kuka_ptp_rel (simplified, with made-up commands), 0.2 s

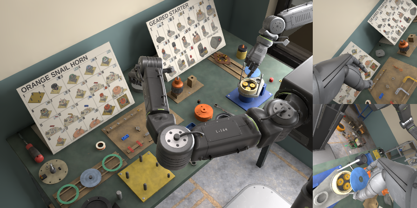R joints 96 64 -109 126 111 -48 -65, 381 -141 176, 19 5 -98, -34 94 -2, 41, tips 12 2 105, 13 75 106, 5 38 53, -9 35 48, -18 35 43. L joints 100 74 -94 107 81 -59 22, 533 324 271, 0 0 -100, -97 26 0, 14, tips 13 -21 104, 13 -58 106, 5 -37 62, -8 -34 55, -18 -33 49. Torso joints 769. Base. Camera -176 865 1164, 51 -43 -74, -66 -75 -1

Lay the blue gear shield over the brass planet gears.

R: PTP_REL {A1 -3.90, A2 -1.36, A3 -2.02, A4 -1.90, A5 -2.86, A6 3.70, A7 -1.69}
R: GRIP(25.6)
L: PTP_REL {A1 0.01, A2 0.08, A3 0.01, A4 0.09, A5 -0.01, A6 0.00, A7 0.01}
L: GRIP(14.3)
